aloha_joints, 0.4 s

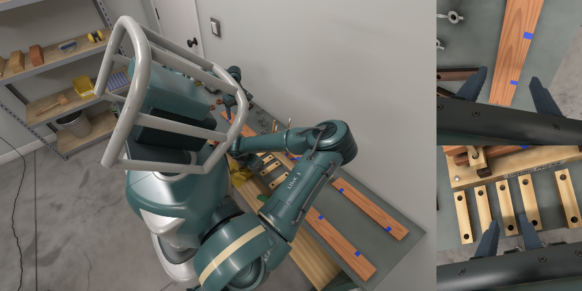R joints 108 -9 -116 114 -112 73 129, 345 70 39, 49 0 -87, 0 -100 0, 34. L joints 92 69 -96 105 -90 86 -53, 432 349 72, 0 0 -100, -100 -1 0, 70. Torso joints 403. Base. Camera 6 -294 750, 27 59 -76, 84 -53 -11
[1.612, 1.203, -1.678, 1.838, -1.572, 1.502, -0.930, 0.64, 1.881, -0.159, -2.031, 1.996, -1.947, 1.280, 2.256, 0.31, 0.403, 0.000, 0.000, 0.000]

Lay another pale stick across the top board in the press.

[1.612, 1.202, -1.678, 1.838, -1.572, 1.502, -0.930, 0.64, 1.833, -0.182, -2.077, 1.973, -1.999, 1.267, 2.283, 0.31, 0.403, 0.000, 0.000, 0.000]
